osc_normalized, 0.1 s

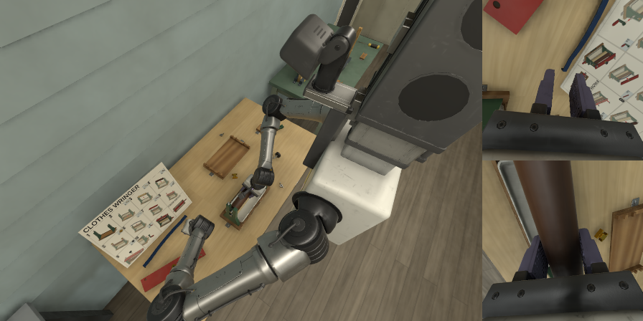R 298 -7 146, 31 14 -94, 95 -9 30, 44. L 415 300 160, 41 8 -91, 89 18 42, 24. Base. Camera 120 449 1203, 24 -48 -85, -86 -51 4

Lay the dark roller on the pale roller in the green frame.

[0.000, 0.004, -0.013, -0.004, 0.009, 0.002, -0.22, 0.000, 0.000, 0.000, 0.000, 0.000, 0.000, 0.48, 0.000, 0.000, 0.000]
